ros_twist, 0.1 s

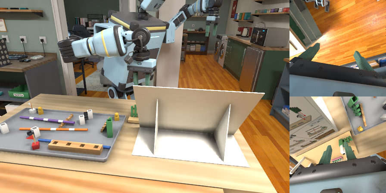R 433 -395 1062, 1 0 -100, -93 -36 -1, 39. L 347 430 1230, 0 0 -100, 0 100 0, 110. Base. Camera 943 -937 1339, -62 68 -40, 74 67 1

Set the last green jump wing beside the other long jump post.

right_twist: {linear: {x: -0.071, y: -0.234, z: 0.000}, angular: {x: 0.00, y: 0.00, z: 0.82}}
right_gripper: {position: 0.039}
left_twist: {linear: {x: 0.000, y: 0.000, z: 0.000}, angular: {x: 0.00, y: 0.00, z: 0.00}}
left_gripper: {position: 0.110}
cmd_vel: {linear: {x: 0.000, y: 0.000}, angular: {z: 0.00}}
